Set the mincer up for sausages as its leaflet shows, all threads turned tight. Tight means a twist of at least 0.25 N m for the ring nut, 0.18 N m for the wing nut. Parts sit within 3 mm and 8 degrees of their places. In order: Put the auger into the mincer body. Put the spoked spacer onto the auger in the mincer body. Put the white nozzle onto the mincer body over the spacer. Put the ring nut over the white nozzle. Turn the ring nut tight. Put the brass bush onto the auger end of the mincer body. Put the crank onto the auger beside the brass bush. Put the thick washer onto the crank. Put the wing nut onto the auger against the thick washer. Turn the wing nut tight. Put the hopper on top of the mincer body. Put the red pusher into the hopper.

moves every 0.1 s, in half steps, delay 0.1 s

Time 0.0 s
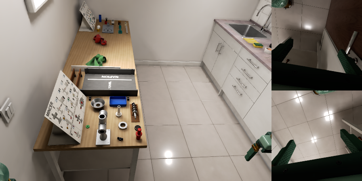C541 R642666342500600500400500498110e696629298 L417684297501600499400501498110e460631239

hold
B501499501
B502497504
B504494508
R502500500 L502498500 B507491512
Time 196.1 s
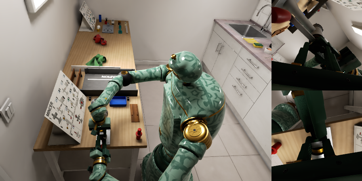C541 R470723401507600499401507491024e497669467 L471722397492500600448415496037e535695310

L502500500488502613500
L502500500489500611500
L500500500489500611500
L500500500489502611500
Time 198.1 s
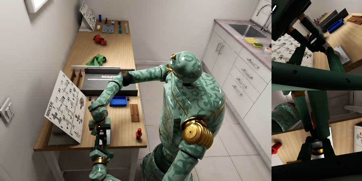C541 R470723401507600499401507491024e497669467 L471722397492501600561579504050e543712317

hold
L502498500500500496500
L502498500502500472500
L502498500505500444500
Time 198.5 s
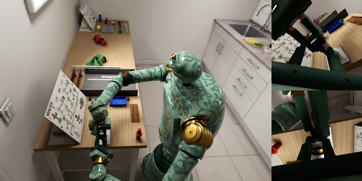C541 R470723401507600499401507491024e497669467 L471722397492501600564577505050e543712316

L502498502507500416500
L500498502509498398500
L500498500509498390500
L502498500509498388500
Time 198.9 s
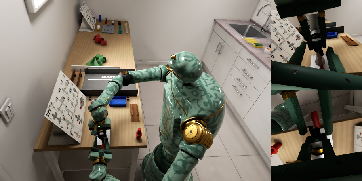C541 R470723401507600499401507491024e497669467 L471722397492501600597523508050e542710315

L502500500509498388500e491476489
L502498500509500388500
L502498500509500388500
L502500500509498388500
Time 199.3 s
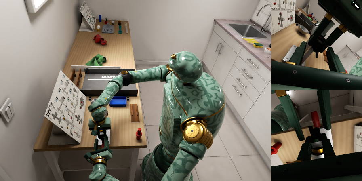C541 R470723401507600499401507491024e497669467 L471722397492500600583444507050e540705313

L500498500509498388500
L500498500509500388500
L502500502509500388500e485472493
L502500502507500388500
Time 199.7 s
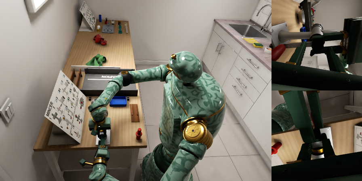C541 R470723401507600499401507491024e497669467 L471722397492500600505400501050e537700311

L502498500507500388500
L502498500509498388500
L502498500509498388500
L500498500509500388500
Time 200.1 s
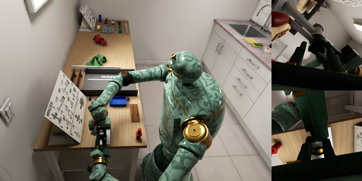C541 R470723401507600499401507491024e497669467 L471722397492500600430429494050e535695310

L500498500509500388500
L502500502509500388500e484470501
L502498500509500388500
L502498500509500390500
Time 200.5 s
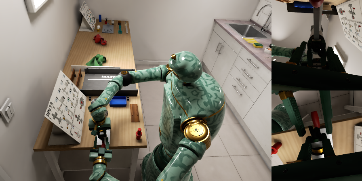C541 R470723401507600499401507491024e497669467 L471722397492500600401493492050e533691310

L502500500507500388500
L502498502509500388500
L500498502509500388500
L502498502509500388500
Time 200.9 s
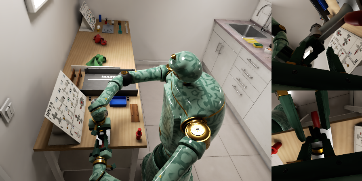C541 R470723401507600499401507491024e497669467 L471722397492500600428569494050e530685310

L502498500509500388500e481468508
L502498500509500388500
L500498500509500388500
L502500502509500392500
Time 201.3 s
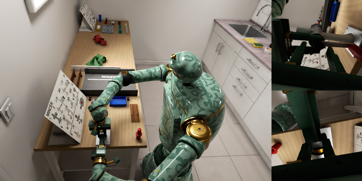C541 R470723401507600499401507491024e497669467 L471722397492500600512599501050e525678313

L502500502506500408500
L502498502504500428500
L502498500504500458500
hold
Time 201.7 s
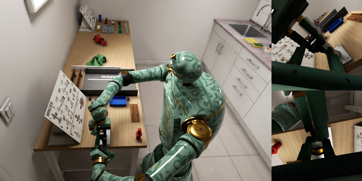C541 R470723401507600499401507491024e497669467 L471722397492501600560580504050e523674314

hold
hold
L500498502500500502460
L500498502500500500460
L502498500500500500462
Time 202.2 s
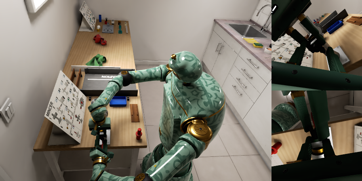C541 R470723401507600499401507491024e497669467 L471722397492500600561579504038e523674314

hold
L502498500499500516500
L502498500496500542500
L502498500494500570500
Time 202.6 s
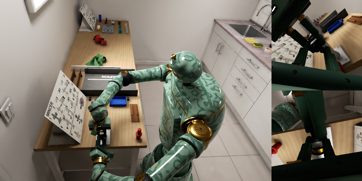C541 R470723401507600499401507491024e497669467 L471722397492501600558581504037e523674314

L500498500494500594500
L500498500493502608500
L500498500491500612500e513522493
L502498500491500610500
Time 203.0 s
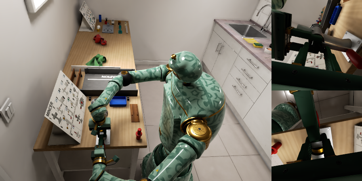C541 R470723401507600499401507491024e497669467 L471722397493501600498600499037e526679312

L502498500493500612500
L502500500493502612500
L502500500491502612500
L502498500491502612500
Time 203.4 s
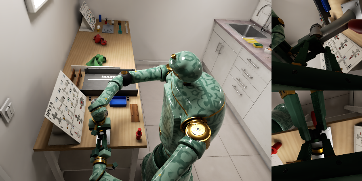C541 R470723401507600499401507491024e497669467 L471722397492501600419559493037e530686310

L502500500490502614500
L502500500491502612500
L502500500491502612500e510520499
L502500500491502612500
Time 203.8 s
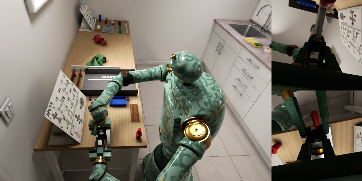C541 R470723401507600499401507491024e497669467 L471722397492501600401490492037e533691310

L502500500491502612500
L502500500489502611500
L502500500489502611500
L500500500489502611500
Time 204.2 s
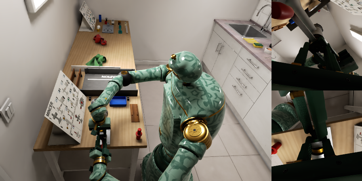C541 R470723401507600499401507491024e497669467 L471722397491500600440420495037e536696310

L500500500488502613500e508516505
L500500500488502613500
L500500500489500611500
L500500500489500611500
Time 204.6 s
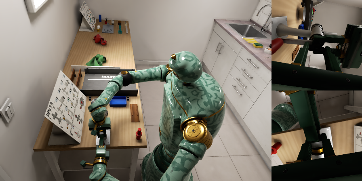C541 R470723401507600499401507491024e497669467 L471722397492500600528404502037e538702312

L500500500489500611500
L500500500489500611500
L500498500489500611500
L500498500489500611500e505514506
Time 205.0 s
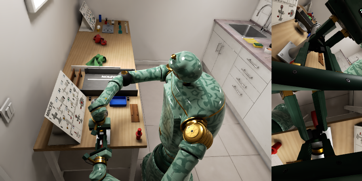C541 R470723401507600499401507491024e497669467 L471722397492500600584446507037e540706313

L500498500491500612500
L500498500491500612500
L500498500491500612500
L500498500491500602500
